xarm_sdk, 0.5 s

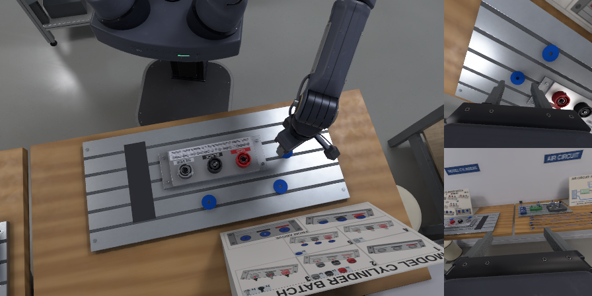R 237 -497 274, 91 30 -30, 31 -95 -2, 110. L 454 388 58, 0 0 -100, 64 -77 1, 56. Base. Camera 759 202 876, -32 1 -95, -10 99 4
right.set_servo_cartesian([237.2, -496.7, 274.5, -177.0, -72.7, 15.3])
right.set_gripper_position(850)
left.set_servo_cartesian([453.8, 388.2, 58.1, 179.6, 0.0, 39.7])
left.set_gripper_position(431)
base.move(0.0, 0.0, 0.0)

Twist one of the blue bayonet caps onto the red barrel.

right.set_servo_cartesian([237.0, -497.0, 274.3, -177.1, -72.8, 15.3])
left.set_servo_cartesian([454.0, 389.1, 40.4, 179.9, 0.2, 38.4])
